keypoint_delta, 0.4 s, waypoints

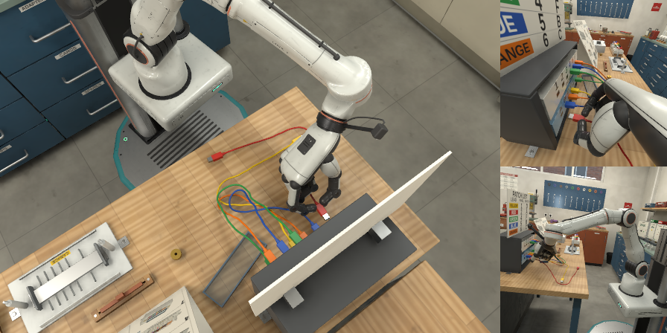R 117 887 288, 22 86 -45, -89 0 -45, 1, tips 26 50 154, 26 80 158, 9 65 88, -14 62 78, -32 60 71. Base. Camera 955, -4 91 41, 100 4 0

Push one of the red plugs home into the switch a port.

R502500498496499497504499501t499509496i502489494m500500500r500500501l501500500
